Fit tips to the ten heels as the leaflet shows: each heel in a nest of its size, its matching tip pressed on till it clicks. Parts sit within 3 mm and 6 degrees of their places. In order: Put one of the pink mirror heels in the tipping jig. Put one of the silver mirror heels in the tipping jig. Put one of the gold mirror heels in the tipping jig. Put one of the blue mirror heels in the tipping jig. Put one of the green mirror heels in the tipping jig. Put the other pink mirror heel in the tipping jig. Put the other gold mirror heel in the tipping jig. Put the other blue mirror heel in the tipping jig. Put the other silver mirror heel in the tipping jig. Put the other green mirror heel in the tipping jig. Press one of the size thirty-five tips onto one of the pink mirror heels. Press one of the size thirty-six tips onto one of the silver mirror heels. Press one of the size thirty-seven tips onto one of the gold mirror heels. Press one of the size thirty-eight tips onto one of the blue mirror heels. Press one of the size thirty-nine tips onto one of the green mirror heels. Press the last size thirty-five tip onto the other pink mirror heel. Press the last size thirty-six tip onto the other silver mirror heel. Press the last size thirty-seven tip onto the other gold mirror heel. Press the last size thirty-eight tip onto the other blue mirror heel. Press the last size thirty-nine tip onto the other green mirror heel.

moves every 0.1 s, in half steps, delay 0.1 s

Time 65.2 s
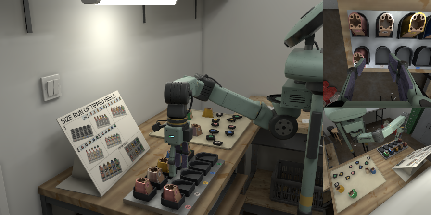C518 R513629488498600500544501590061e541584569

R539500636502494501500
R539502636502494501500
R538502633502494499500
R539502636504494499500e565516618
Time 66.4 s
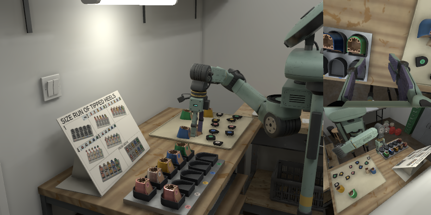C518 R537629571492600502533501594061e589592638

R539500634502494501500e642504532
R536500633502494501500e639502518
R537500637503494503500e635502507
R538500633503494503500e618508499
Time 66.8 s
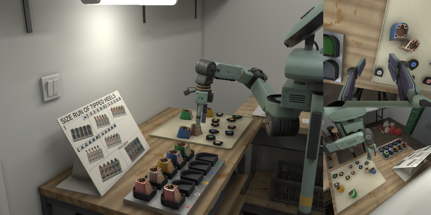C518 R544629598490599502529501596061e619593646

R538500631503494503500e605506490
R536500631503494503500e590514488
R539500634503494503500e584504482
R538500633501494502500e568502482
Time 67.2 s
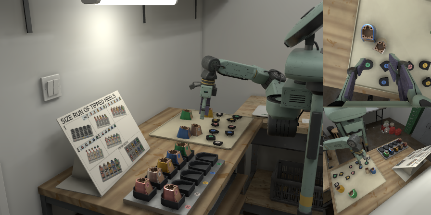C518 R552629626487599503524501597061e642596645

R538498633502494501500e551514489
R537502635503494503500e539516491
R537502635503496503500e533496486
R538500631503496503500e524494489
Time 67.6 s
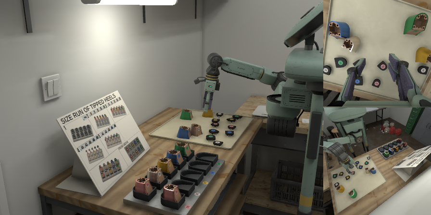C518 R560629653485599502520501598061e653598642

R536498633503494503500e508508500
R536504631
R532508626501496502500
R530518612
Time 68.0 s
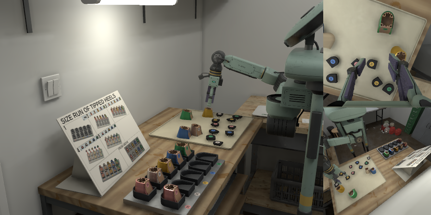C518 R568629680483599502517501599061e656599641

R524528591502498501500
R513536559
R505538532
R499526511
